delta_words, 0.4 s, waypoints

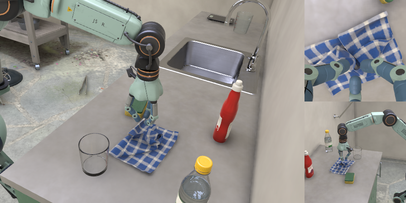R 24 466 587, 2 100 3, 100 -2 9, 19, tips 0 -17 146, 15 8 146, -15 9 146. Camera 1469, 6 56 82, 99 -11 0

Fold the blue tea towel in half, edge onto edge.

R right 5 down 60 away 10 tipaway 10 cw 6 tipright 8 close 7t500502501i498499500m502499500
